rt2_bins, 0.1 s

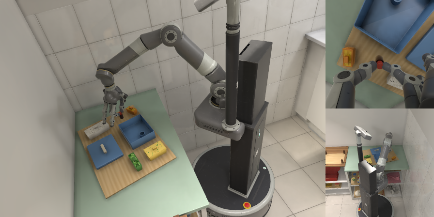R 562 339 118, 0 0 -100, -10 100 0, 10, tips 0 -18 175, 30 106 170, 0 15 177, -30 106 170. Base. Camera -413 986 1019, 53 -56 -64, -80 -58 -16

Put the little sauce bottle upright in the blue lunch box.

0 112 130 131 128 128 146 255 128 128 128 128 126 129 128 128 128 128 126 129 128 128 128
